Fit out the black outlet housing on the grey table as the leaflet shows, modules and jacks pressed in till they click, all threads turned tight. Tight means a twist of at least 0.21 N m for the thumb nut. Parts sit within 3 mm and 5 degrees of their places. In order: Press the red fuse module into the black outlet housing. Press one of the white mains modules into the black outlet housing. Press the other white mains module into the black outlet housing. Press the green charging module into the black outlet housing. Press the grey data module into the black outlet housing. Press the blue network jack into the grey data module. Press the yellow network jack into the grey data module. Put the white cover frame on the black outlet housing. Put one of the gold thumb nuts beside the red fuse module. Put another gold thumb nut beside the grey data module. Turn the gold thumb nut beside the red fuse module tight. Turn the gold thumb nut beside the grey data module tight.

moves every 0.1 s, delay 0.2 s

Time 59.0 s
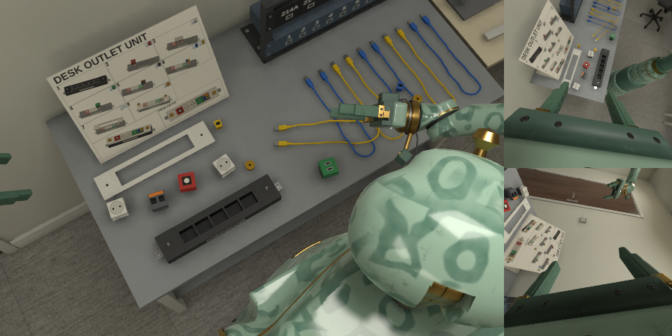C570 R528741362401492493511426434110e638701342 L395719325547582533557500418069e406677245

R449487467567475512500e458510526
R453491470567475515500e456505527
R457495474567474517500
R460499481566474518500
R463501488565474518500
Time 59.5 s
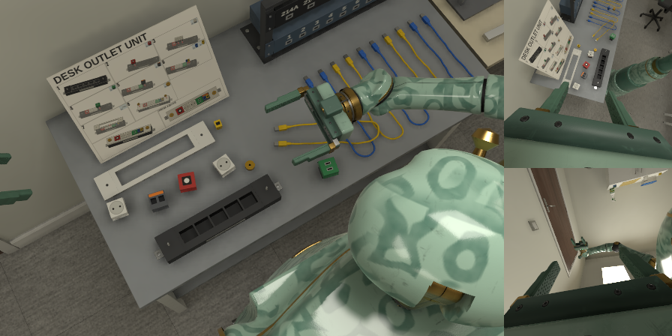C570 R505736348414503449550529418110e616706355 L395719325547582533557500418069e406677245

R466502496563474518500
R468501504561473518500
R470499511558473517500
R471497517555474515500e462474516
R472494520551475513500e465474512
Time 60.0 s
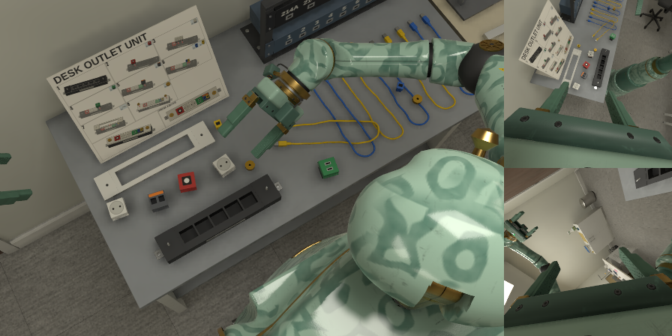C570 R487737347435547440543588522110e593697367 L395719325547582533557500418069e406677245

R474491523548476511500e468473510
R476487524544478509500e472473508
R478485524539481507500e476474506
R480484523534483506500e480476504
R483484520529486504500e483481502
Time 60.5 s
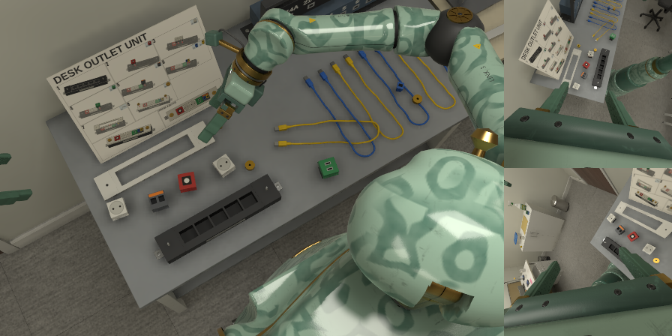C570 R473733359444576468502541591110e576683372 L395719325547582533557500418069e406677245

R487485515523489503500
R490488512518491502500
R493491508512494502500
R496495504506497501500
hold
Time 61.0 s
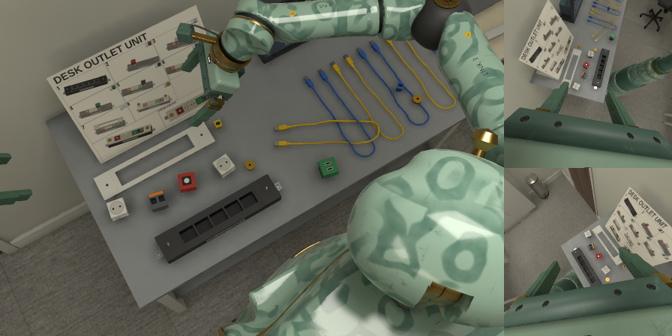C570 R466726367444582488482502598110e570675373 L395719325547582533557500418069e406677245

hold
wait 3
R502499499
hold
hold
hold
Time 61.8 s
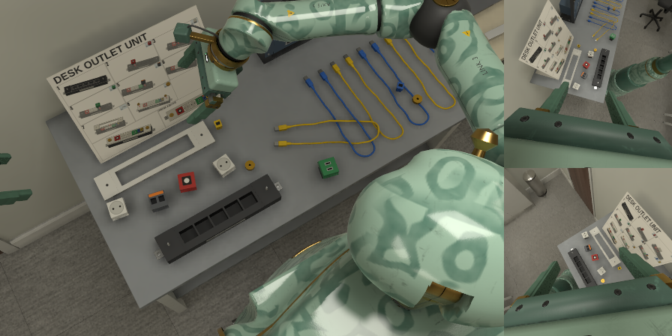C570 R466726368444582489481500598110e570675373 L395719325547582533557500418069e406677245

hold
R500502500 L500502500
R500505500e500507500 L500505500e500506500
R500509499e500511500 L501509500e501510499
R501512499e500514500 L501512499e500513499
R500514500e500515500 L500514500e500514499
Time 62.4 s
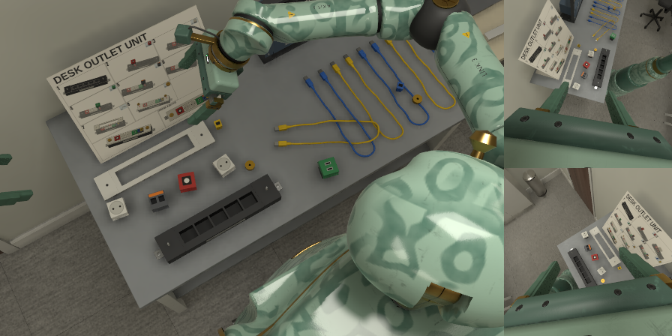C570 R466728368444582489481501598110e570677373 L395722325547582533557500418069e406679245

R501518500e500519500 L500518499e499518499
R500520500e500522500 L500520500e499520499
R500524500e500524500 L500523500e500522499
R500527499e500525500 L500526500e500523499
R501528499e500526500 L501528499e500524499
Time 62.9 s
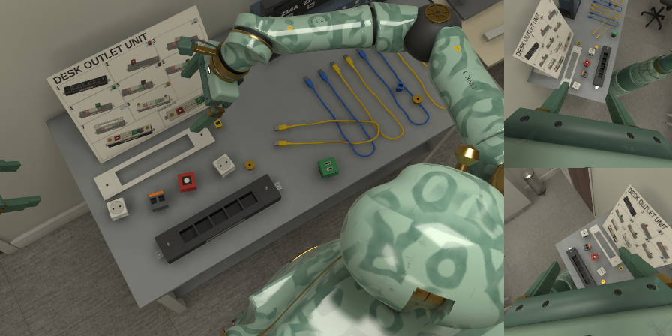C570 R466738368444582488481501598110e570688373 L395732325547582533557500418069e405689245

R501524499e500524500 L501524499e500523499
R500519500e500520501 L500519500e499520499
R500520500e500521501 L500520500e499520500
R501522500e500523501 L500522500e499522499
R501523500e500524501 L500523500e499523499
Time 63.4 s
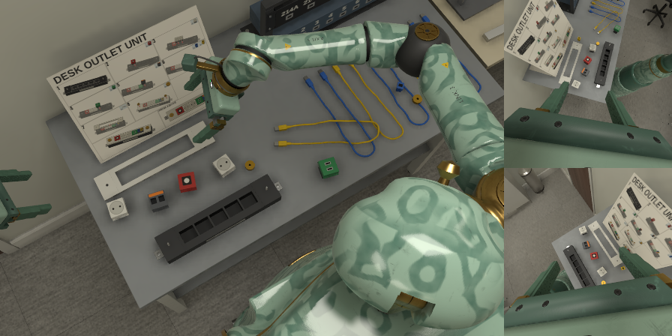C570 R466751367444582489481501598110e569700374 L395745325547582533557500418069e405700245

R500523500e500524501 L500523500e499523499
R500523500e500524501 L501523499e499523499
R500521500e500522501 L501521499e499522499
R501520499e500520502 L501520500e499521500
R501519500e500520502 L501520500e499520500
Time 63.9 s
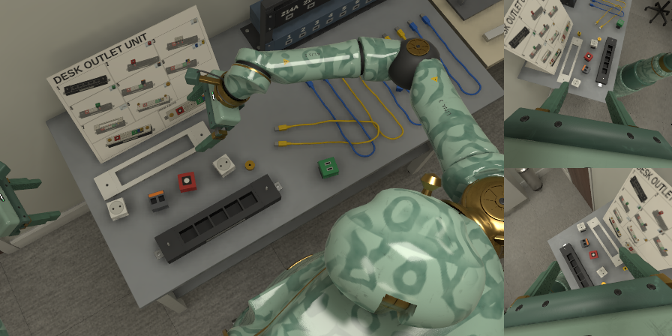C570 R466763368444582488481501598110e570713374 L395757325547582533557500418069e405712244

R501520500e500521502 L500520500e499520500
R500520500e500521502 L500519500e499520499
R500520500e499521502 L500520500e498521499
R500522500e500523502 L500522499e498522499
R501522499e500523502 L500522499e498522499
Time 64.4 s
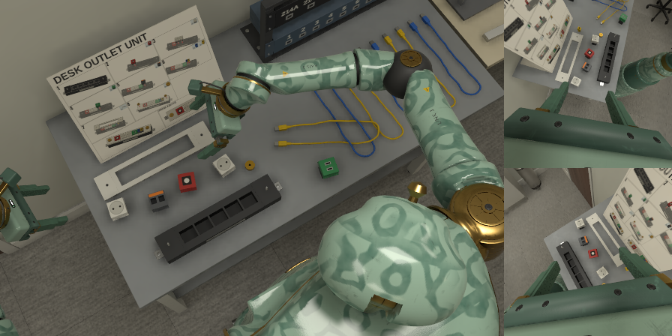C570 R466774368444582489481501598110e570724375 L395768326547582533557500418069e404723244

R501521499e500522503 L501520500e498521499
R500521500e499522503 L501521500e498522499
R500522500e499523503 L501521500e498522499
R500522499e499523503 L500522500e498522500
R500521499e500522503 L500521500e498521500
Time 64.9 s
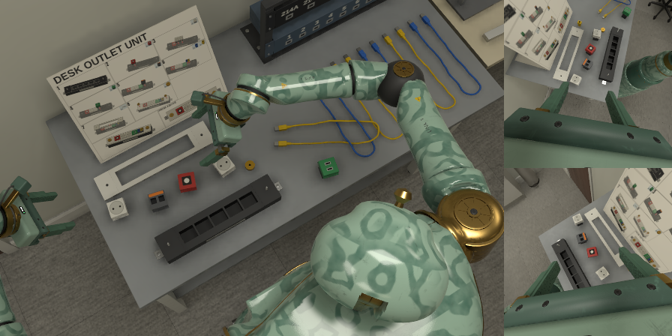C570 R466786368444582489481501598110e570736377 L395780326547582533557500418069e403735244

R500519500e499521503 L500520499e498521499
R501519500e500521504 L500520499e498520499
R501521499e500522504 L501521499e498521499
R500520499e499522504 L501520500e498521499
R500520500e499522504 L500520500e498520500
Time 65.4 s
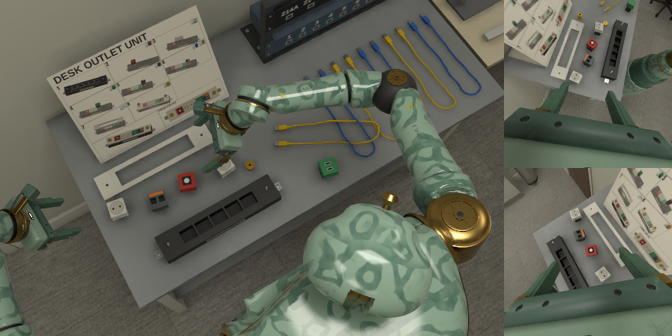C570 R466797367444582489481500598110e570747379 L395791325547582533557500418069e402746243

R500520500e499521504 L500519500e498520500
R501520500e499521504 L501519500e498520499
R501519500e499521505 L501519499e497519499
R500520500e499523505 L500521499e497520499
R500520500e499523505 L500520500e497521499
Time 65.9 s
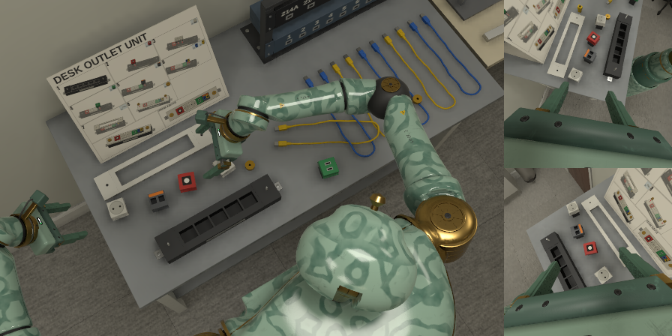C570 R466808368444582489481500598110e569759381 L395802325547582533557500418069e401756243

R500521500e499523505 L500521500e497522499
R500520499e499523505 L501520500e497521499
R500520499e499523505 L501520499e497521499
R501518499e499521506 L500518499e497520499
R501515499e499520507 L500515499e497519499
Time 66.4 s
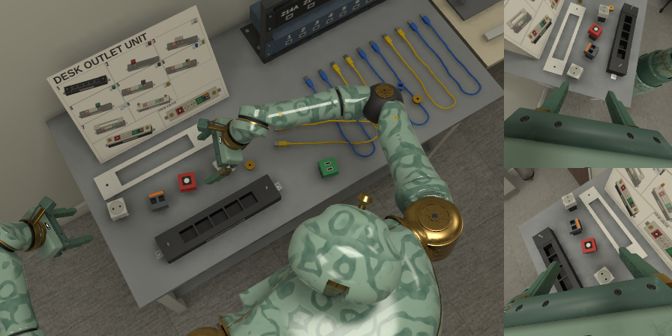C570 R466819368444582489481500598110e569771384 L395813326547582533557500418069e400768242

R501511499e499517506 L500511500e497515499
R500508500e499512503 L501507500e498510499
R500504500e499507501 L501504499e499506499
hold
R501501499
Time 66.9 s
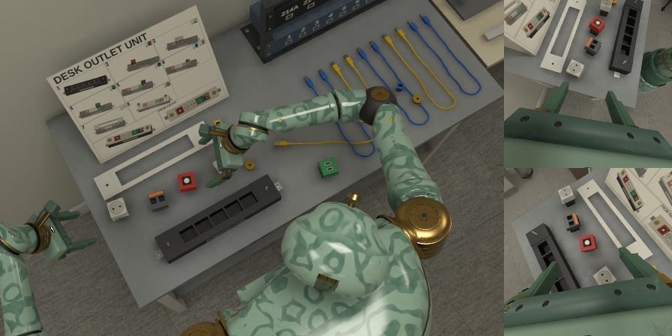C570 R466824368444582489481500598110e569778386 L395818325547582533557500418069e398774241

hold
hold
hold
R501505500500500500483
R501511499500500500460
R501517499500500501466
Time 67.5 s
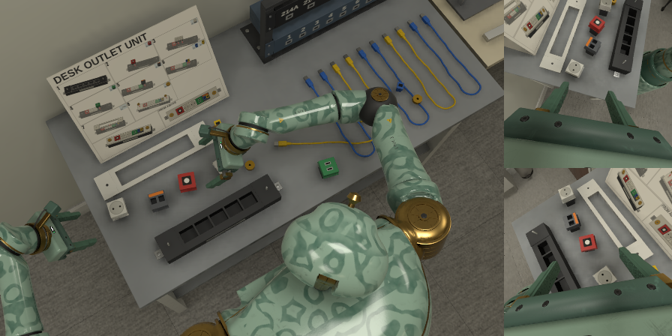C570 R466825367444582489481500598098e569779386 L395818325547582533557500418069e398775241

R501520498
R502523499501499501500
R502522499
R501514499500500501500
hold
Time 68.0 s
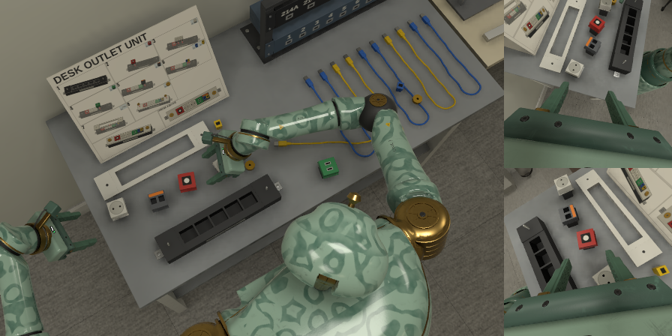C570 R467836367443581489480500598064e570785384 L395818325547582533557500418069e398775241

R500500500
hold
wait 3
R492502498
R482505496
R473509493
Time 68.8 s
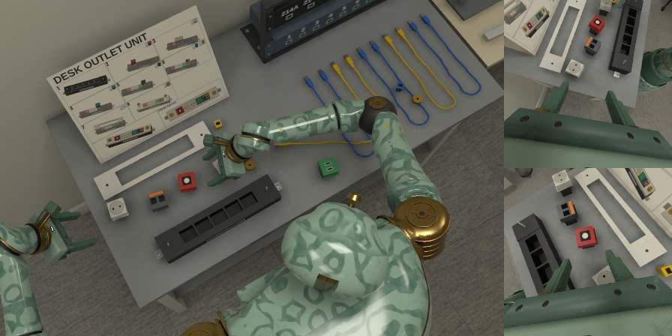C570 R466837367442581489480500598064e569786384 L395818325547582533557500418069e398775241

R470511493
R474513494
R480513495
R487514497
R492513498
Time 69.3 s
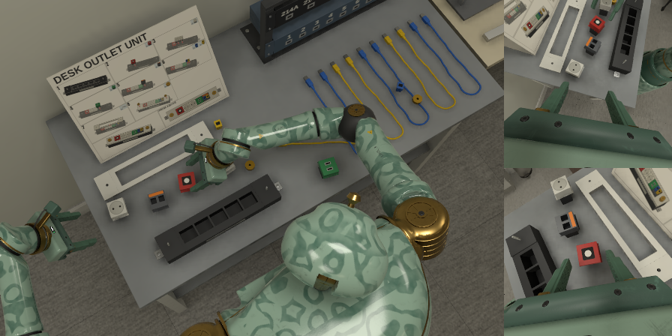C570 R453843364442581488480500598064e555790379 L395818325547582533557500418069e398775241

R497508499
R500503499
hold
hold
hold
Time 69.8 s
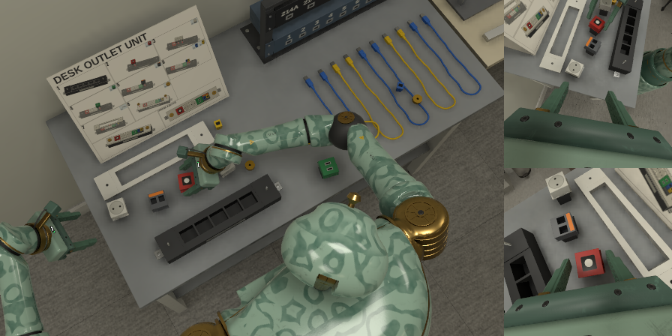C570 R450847363442581489480500598064e553792377 L395818325547582533557500418069e398775241

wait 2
R500501500500499500500
R500502500500499500495
hold
R500500500
hold
R500500500500500500471
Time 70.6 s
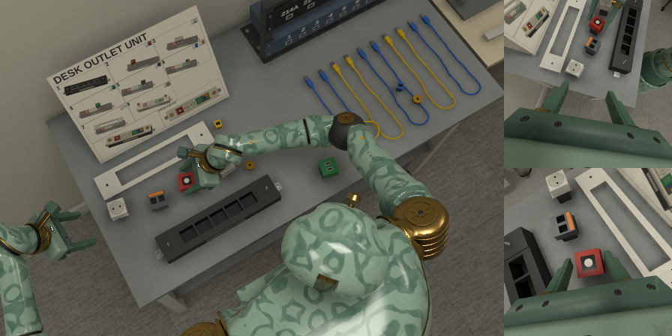C570 R450848363442581488479500598059e553792377 L395818325547582533557500418069e398775241

hold
hold
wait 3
R500488499
R500475499500499500500
R501461497500496500500
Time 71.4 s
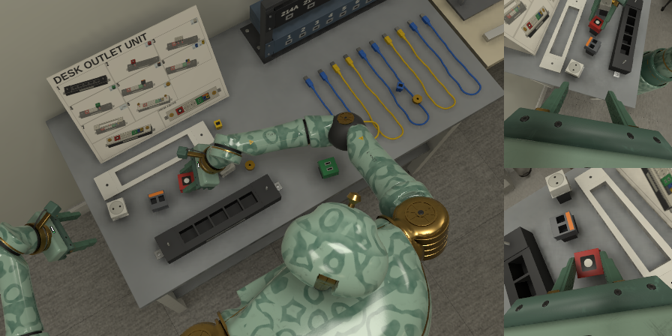C570 R449846363442581488479500598044e553792377 L395819325547582533557500418069e398775241

R501455492499493500500
R503461476499490500500
R505473459500489500500
R506485449500489500500
R506493446500490500500
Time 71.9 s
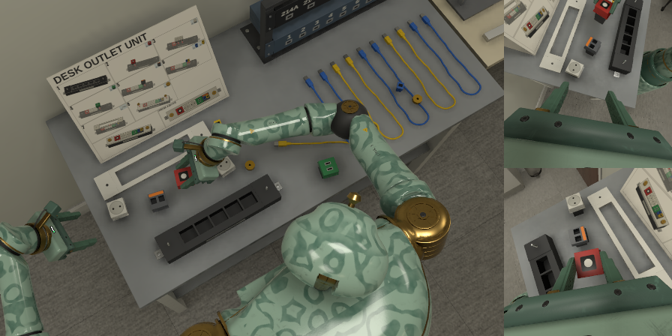C570 R450829357444581481469500595044e552782381 L395818325547582533557500418069e398775241

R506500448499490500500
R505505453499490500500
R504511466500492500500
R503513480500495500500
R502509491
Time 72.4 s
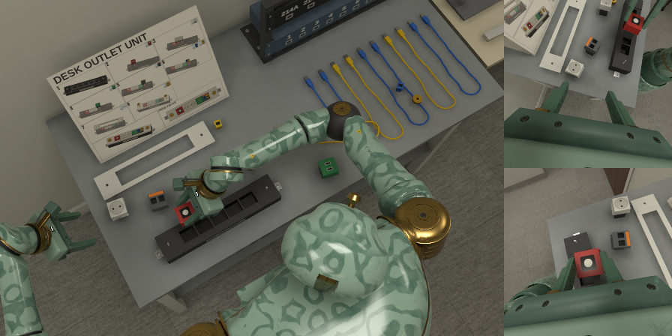C570 R453828331448581472452500588044e547783378 L395818325547582533557500418069e398775241

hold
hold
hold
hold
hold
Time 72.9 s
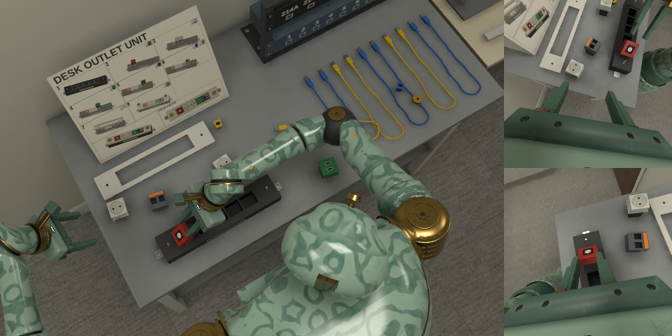C570 R454831328449581470450500586030e547785377 L395818325547582533557500418069e398775241

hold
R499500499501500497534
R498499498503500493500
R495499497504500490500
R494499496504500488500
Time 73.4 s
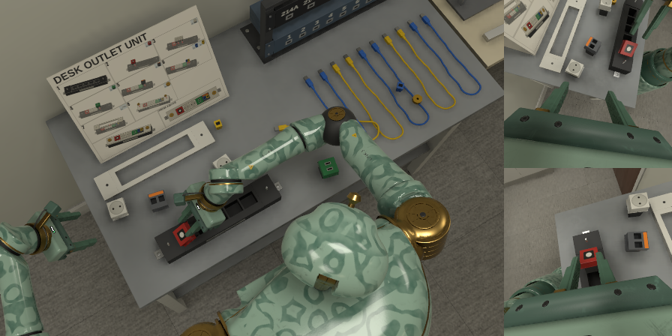C570 R453831328451582471450501586045e544783377 L395818325547582533557500418069e398775241

R493500496505500487500
R492501496506500487500
R492505496505501487500
R493510496505501487500
R494513497505500487500
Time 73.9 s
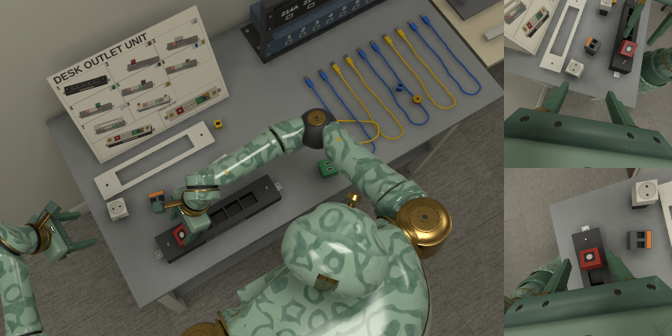C570 R450832326471593478450505587064e529774369 L395818325547582533557500418069e398775241

R495514498506500487500
R497514498506500488500
R499514499505500489500
R501511500504500492500
R501507500502500495500
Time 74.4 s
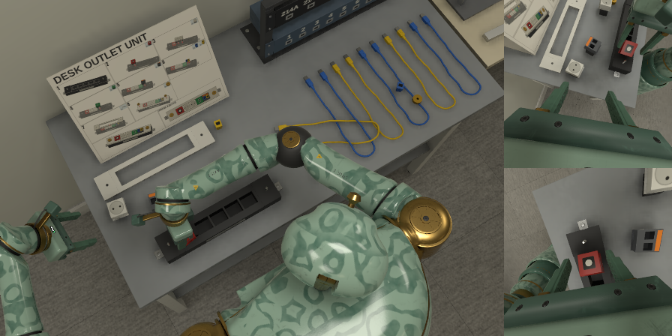C570 R447839325494599487452508588064e516772355 L395819325547582533557500418069e398775241

R500503500501500498500
hold
hold
R501499500
hold
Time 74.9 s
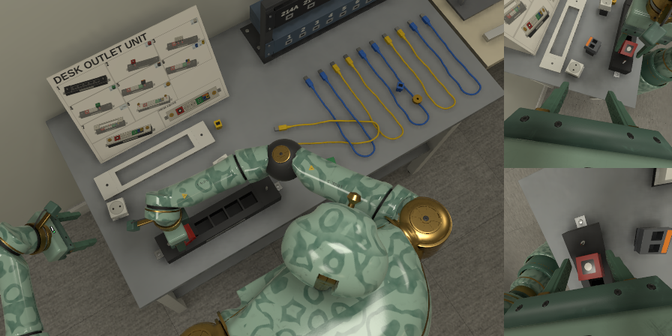C570 R447842325501600490453509588064e514772352 L395818325547582533557500418069e398775241

hold
hold
R504501500503499501500
R507503501505497502500
R508504501506496502500
R506503501505497501500
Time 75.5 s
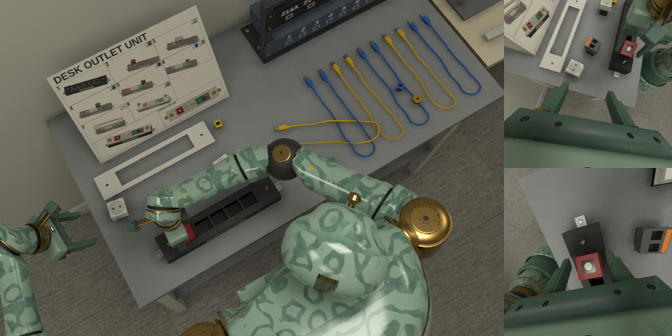C570 R448843325500600493452506588064e515771353 L395819325547582533557500418069e398775241

R504502501503498501500
hold
hold
hold
R501499499500500500495
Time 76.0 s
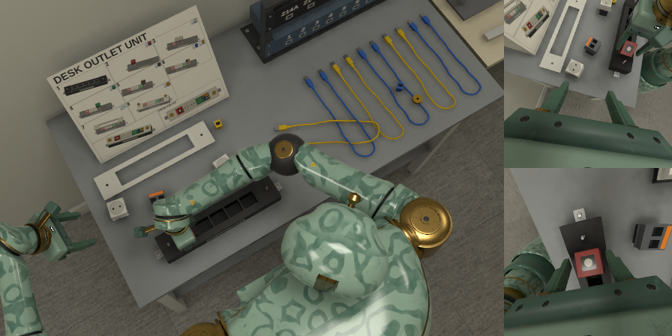C570 R450844325498600499448500586064e516771355 L395818325547582533557500418069e398775241

hold
hold
R500500500
R500500500500500500471
hold
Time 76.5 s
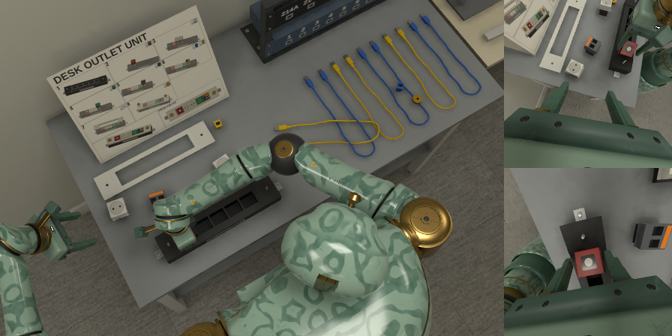C570 R450844325498600499448500586059e516771355 L395818325547582533557500418069e398775241

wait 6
R500499500
hold
hold
R500497500
R500494500
R500491500500500501500
R501489500499500502500
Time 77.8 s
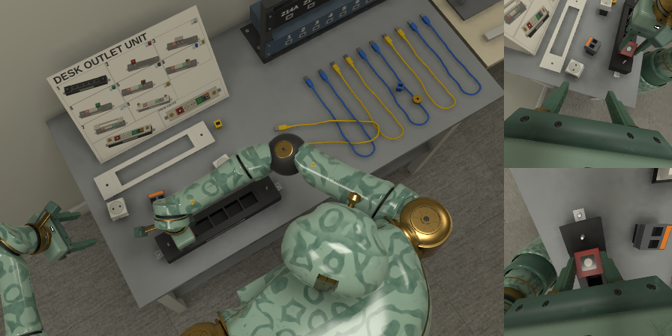C570 R450843325498600499448500586044e516770355 L395819325547582533557500418069e398775241

R501486500498500504500
R502485501496500507500
R503485501494501510500
R503487502493501511500
R503489502492500512500
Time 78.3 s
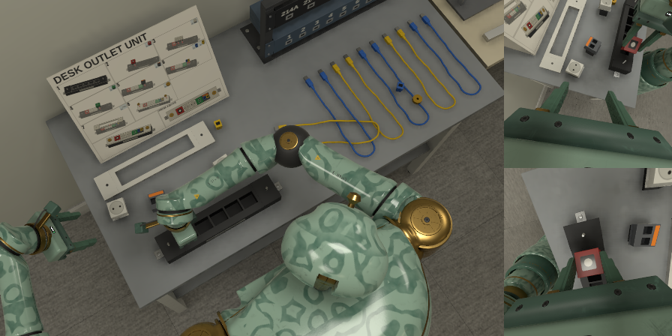C570 R450837326490599495449499586044e521768362 L395819325547582533557500418069e398775241

R503492501492500512500
R504493501492500512500
R503494502493500513500
R503496502493501513500
R504498502493501512500
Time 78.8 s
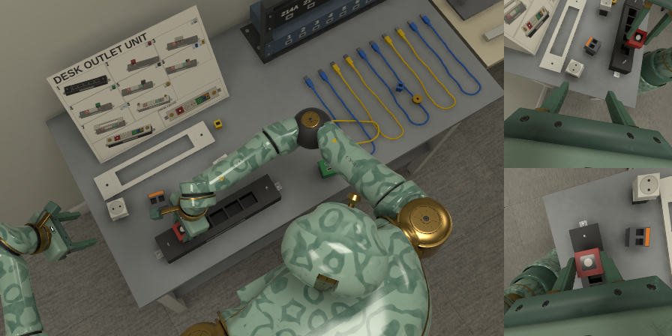C570 R452832327468593481449500586044e534774373 L395819325547582533557500418069e398775241

R504499502492500512500
R504500502493500512500
R502500501495500509500
R501500500497500505500
R501500500
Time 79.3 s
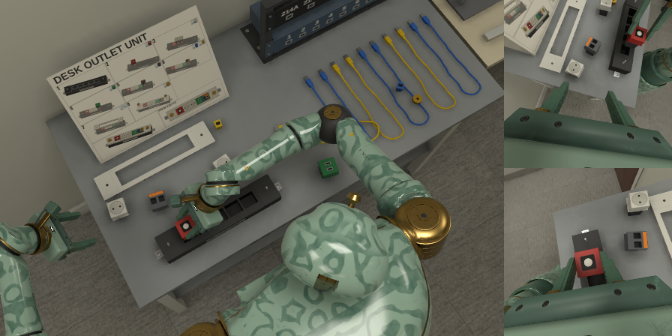C570 R453831328448580470450499587044e547784378 L395818325547582533557500418069e398775241

hold
hold
hold
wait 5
R498505497500499501500
R497511495
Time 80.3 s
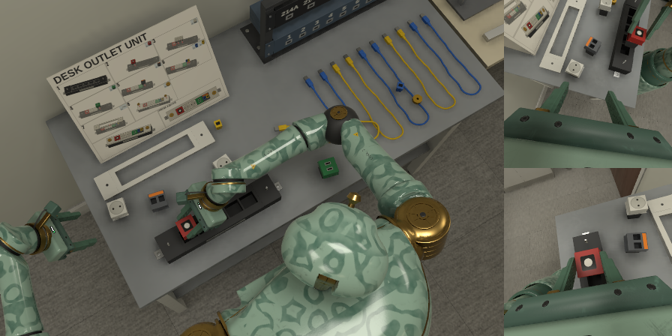C570 R454831328447579469450500587044e548785378 L395818325547582533557500418069e398775241

R498517496
R499519499
R500517500
R501512500
hold
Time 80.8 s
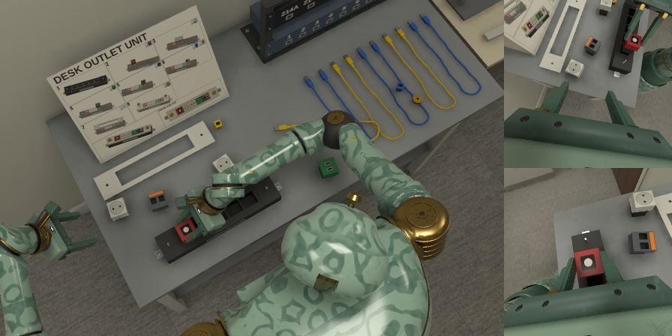C570 R452839327446578469449499586044e547790376 L395819325547582533557500418069e398775241

R500502499
hold
hold
R501500500
R501502500
R501504500
